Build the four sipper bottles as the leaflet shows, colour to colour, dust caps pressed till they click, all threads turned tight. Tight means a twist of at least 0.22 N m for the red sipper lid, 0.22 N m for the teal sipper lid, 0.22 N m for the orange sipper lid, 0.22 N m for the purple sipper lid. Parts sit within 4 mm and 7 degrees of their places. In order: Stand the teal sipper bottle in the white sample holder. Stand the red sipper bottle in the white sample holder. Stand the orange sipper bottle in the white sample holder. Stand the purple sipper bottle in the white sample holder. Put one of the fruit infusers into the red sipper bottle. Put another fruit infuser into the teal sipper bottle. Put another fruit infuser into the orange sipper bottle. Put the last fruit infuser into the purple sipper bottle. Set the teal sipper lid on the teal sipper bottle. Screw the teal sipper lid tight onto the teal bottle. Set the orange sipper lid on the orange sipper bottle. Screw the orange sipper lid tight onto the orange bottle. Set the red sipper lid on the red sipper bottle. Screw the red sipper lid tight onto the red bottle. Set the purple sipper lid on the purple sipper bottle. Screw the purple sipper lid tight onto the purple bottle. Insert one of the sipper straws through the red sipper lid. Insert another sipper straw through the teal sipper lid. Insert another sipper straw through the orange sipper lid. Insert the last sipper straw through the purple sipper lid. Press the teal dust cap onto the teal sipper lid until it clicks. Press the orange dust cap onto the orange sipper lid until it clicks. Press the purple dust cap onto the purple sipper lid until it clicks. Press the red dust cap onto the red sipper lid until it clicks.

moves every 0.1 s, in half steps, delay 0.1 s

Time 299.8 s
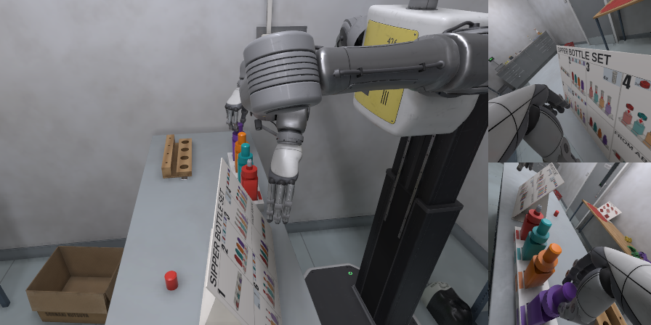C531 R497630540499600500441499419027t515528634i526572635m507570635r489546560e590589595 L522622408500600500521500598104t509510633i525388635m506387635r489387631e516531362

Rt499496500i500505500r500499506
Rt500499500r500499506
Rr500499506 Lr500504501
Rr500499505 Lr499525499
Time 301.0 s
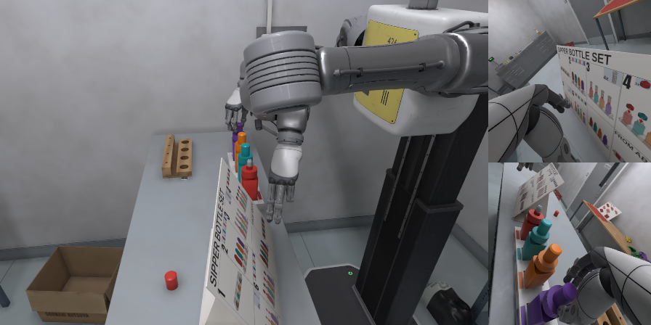C531 R497629540499600500440499420037t514524634i526577635m507578635r489544571e590589596 L522622408500600500521500598104t509510633i526388635m506387635r489457573e516530362

R514444524500532500500e525494502 L504434499500498500500t502490500i500510500m500509500e503424508
R531446562500554500500e563496501 L504404499500496500500t502490500i500510500m500511500e512406498
R547460596500572500500e594506492 L495388497500494500500t502490500i500509499m500511500
R553478609500582500500e600520477 L474392488500494500500t502490500i500509500m500511500e535402477
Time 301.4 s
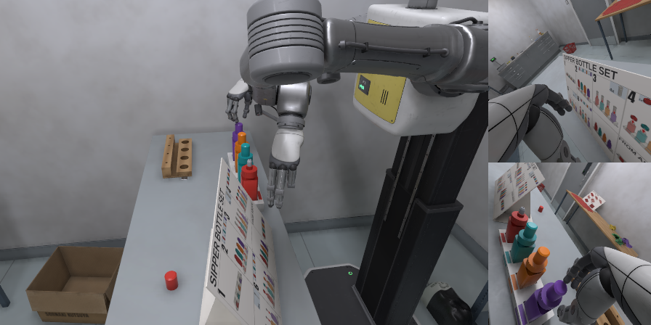C531 R501619549499600500419499442037t514524634i526577635m506578635r489544571e604589595 L522606408500600500519500598083t511498634i526399636m506398635r489457572e519512361

R553492613502586498500e590530464 L444412478500494500500t502489500i500510500m500511500e537408478
R551500614502582498500 L410454469500494498500t502490500i500511500m500511500e527452478
R548508604502572498500 L389492464500494498500t502490500i500511500m500511500
R536522580504552497500 L385510460500492500500t500499500i500501500m500501500
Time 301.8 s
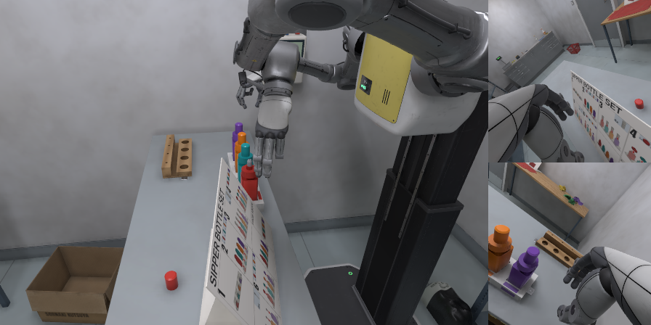C531 R512618574499600499400499500037t514524634i526577635m506578635r489544571e622595587 L507591403501600500514500599057t513485634i526412636m506412635r489457572e525500356

R524528551504532499500 L385516460500492502500t501486498i499506499m500506498r500499498
R513518522 L389516462501492504500t500501500i500502500m500502500r500500499
R507506505502504500500 L389516462499492504500t500498500i500505500m500504500
L389520462499492504500t500493499i500505500m500504500
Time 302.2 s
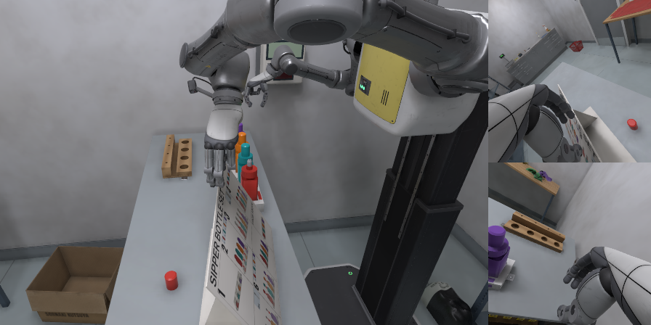C531 R516622584500600500402500520037t514524634i526577635m506578635r489544571e625598583 L481594395502600500508499600044t514478633i525418635m506418635r489456570e522506356

L391530464501494504500t500501500i501500500m501500500r500500501
L406554467501494504500t500498500i500502500m500501500
L427578472499492504500t499504501i500498500
L459602484499494504500
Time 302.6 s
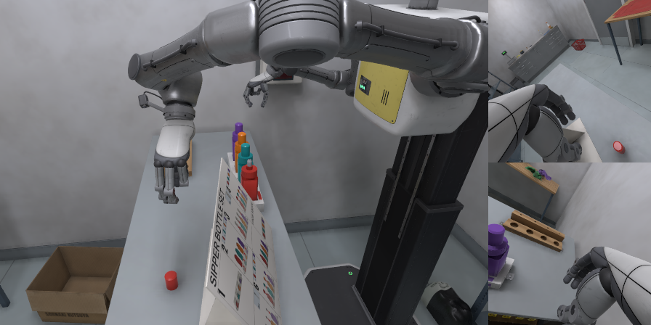C531 R516622584500600500402500520037t514524634i526577635m506578635r489544571e625598583 L459604388502600500502499600042t514478634i526420635m507419635r489457571e517518363

L487618494499494504500i500499500
L500624498501494504500
L504624499501494504500
L504624499
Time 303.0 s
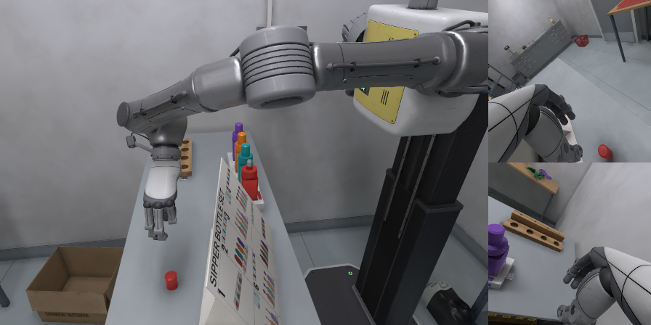C531 R516622584500600500402500520037t514524634i526577635m506578635r489544571e625598583 L455629386501600500497500600043t514479634i526419635m506420635r489457571e514537369

R502498500 L504618501500496502500
L506594501
L506564501500498502500
L506532499
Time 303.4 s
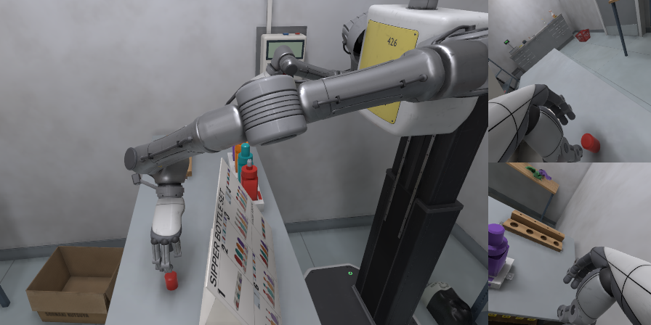C531 R516622584500600500402500520037t514524634i526577635m506578635r489544571e625598583 L455651386501600500494500600043t514479634i526419635m506420635r489457571e514552375

hold
hold
hold
hold
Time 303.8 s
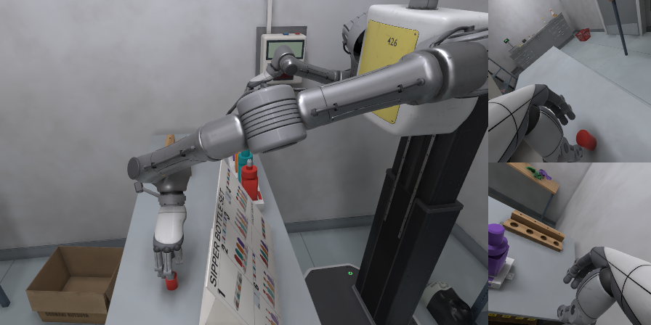C531 R516622584500600500402500520037t514524634i526577635m506578635r489544571e625598583 L455654386500600500494500600043t514479634i526419635m506420635r489457571e514553375

hold
hold
R502496498 L502498498
hold
R502498498
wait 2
L504516497
L504540497
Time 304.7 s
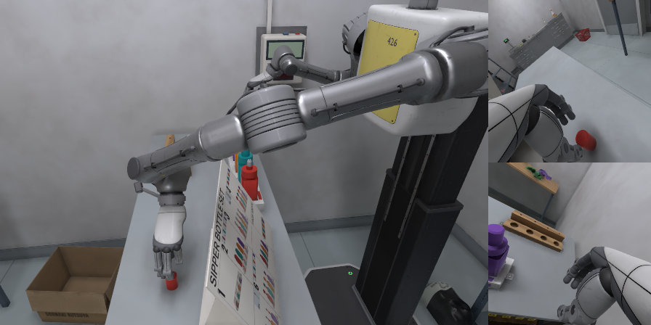C531 R516622584500600500402500520037t514524634i526577635m506578635r489544571e625598583 L455655386500600500494500600043t514479634i526419635m506420635r489457571e514554376

L504552499498500500500
L502550500t500499500
L502534500t501496500i500504500m500503500
L504514497t501495500i500505500m500504500
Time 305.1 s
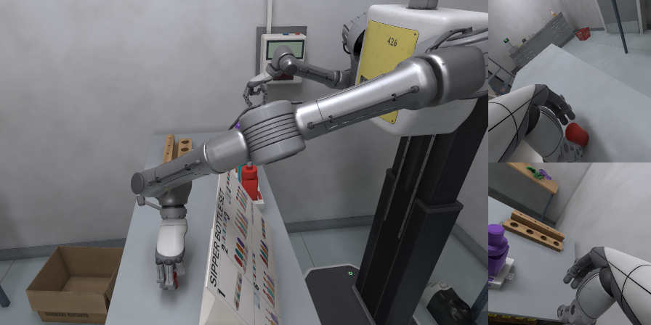C531 R516622584500600500402500520037t514524634i526577635m506578635r489544571e625598583 L455665386501600499494501600042t514478634i526420635m506420635r489457571e515563381

L504502497t501495500m500504500
Lt501496500i500505500m500504500
Lt501496500i500505500m500504500
L502498498t501496500i500505500m500504500
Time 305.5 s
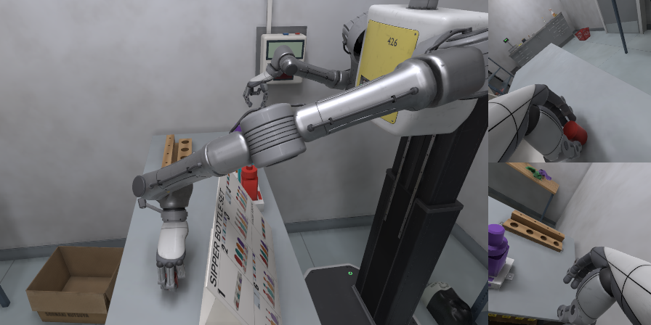C531 R516622584500600500402500520037t514524634i526577635m506578635r489544571e625598583 L455666386500600499494501600030t515472634i526427635m506426635r489457571e515564381

Lt501496500i500505500m500504500
Lt500499500i500502500m500504500
Lt500501500i500499500m500504501
Li500499500m500504501
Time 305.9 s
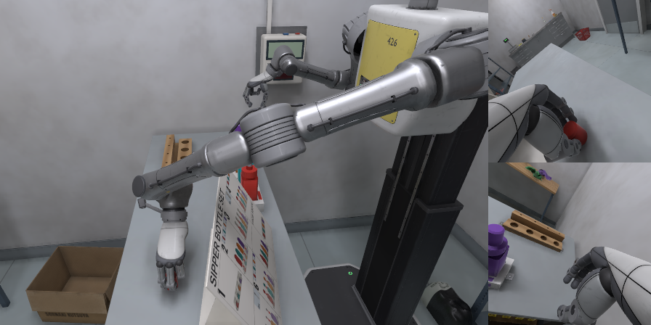C531 R516622584500600500402500520037t514524634i526577635m506578635r489544571e625598583 L455666386500600499494501600026t515472634i526429636m506430635r489457571e515564381

Lm500505500
Lt501491498i499505499m500502498r500500499
Lt502483496i499509498m500504497r500500497
Lt502483496m500504497
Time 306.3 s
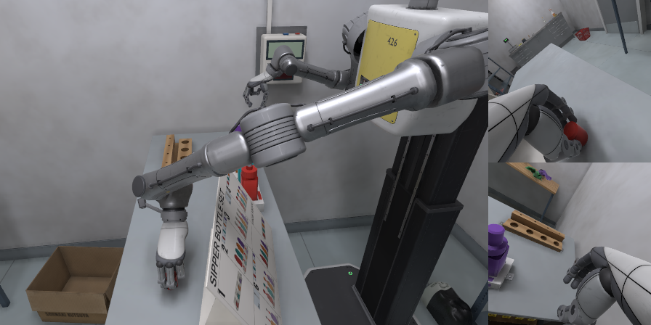C531 R516622584500600500402500520037t514524634i526577635m506578635r489544571e625598583 L455666386500600499494501600023t515470634i526430635m506431635r489457570e515564381

L504480499t501484496i499508498m500507498r500500497
L504456499t501482495i498510497m500509497r500500497
L502442498t502479493i498512496m500510496r500500497
L502442498t502475492i498514496m500511495r500500497
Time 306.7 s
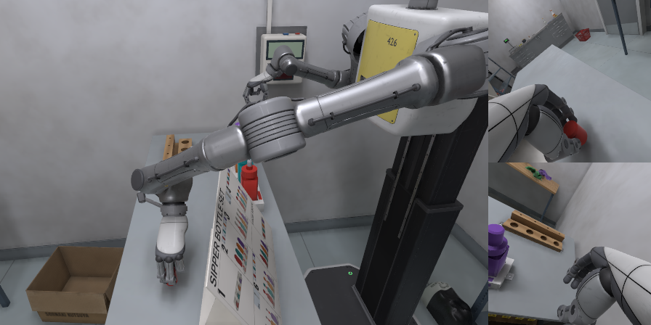C531 R516622584500600500402500520037t514524634i526577635m506578635r489544571e625598583 L455658386500600499494501600022t515469634i526430635m507432635r489457566e514557377

L502460500t503472490i498515495m499512494r500499497
L502484498t503471489m499513494r500499497
L502496498t502475491i498513496m499511495r500499497
Lt501480494i498511497m500509497r500499497
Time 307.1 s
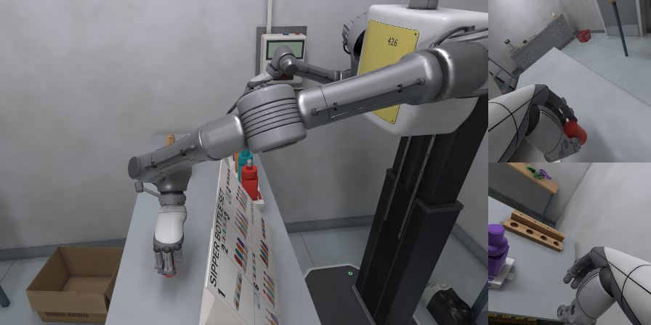C531 R516622584500600500402500520037t514524634i526577635m506578635r489544571e625598583 L455653386500600499494501600021t515468634i526430635m506432635r489455563e514553375

Lt501480494
Lt501480494r500499499e505514495
Lt501480494m500509496r500498499e512532484
L504500499t501479493e515542482
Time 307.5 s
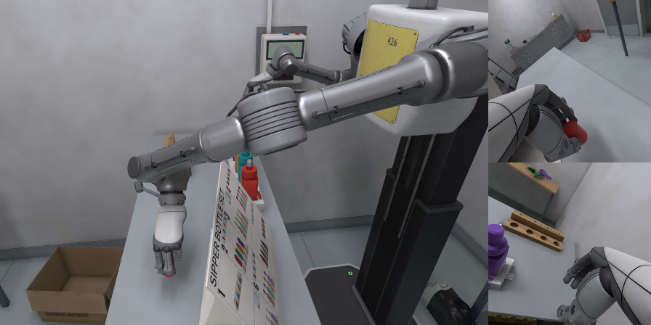C531 R516622584500600500402500520037t514524634i526577635m506578635r489544571e625598583 L455653386500600500494500600022t515469634i526430635m506432635r489454561e515556373

Lt502476492i498513496m500511495e518544483
L502500498t502473490i497515495m500512494e520546485
Lt502471489i497516495m500513494e519546489
Lt502471489e519544491
